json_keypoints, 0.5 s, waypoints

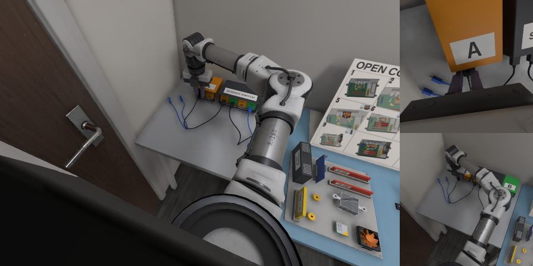R 789 250 43, 4 -8 -100, 1 -100 8, 17. Camera 236 27 574, 54 22 -81, 37 -93 0
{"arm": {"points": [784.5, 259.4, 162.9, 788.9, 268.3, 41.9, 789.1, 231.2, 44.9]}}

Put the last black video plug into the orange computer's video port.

{"arm": {"points": [783.4, 261.0, 162.7, 788.2, 275.8, 40.9, 788.4, 223.8, 45.8]}}
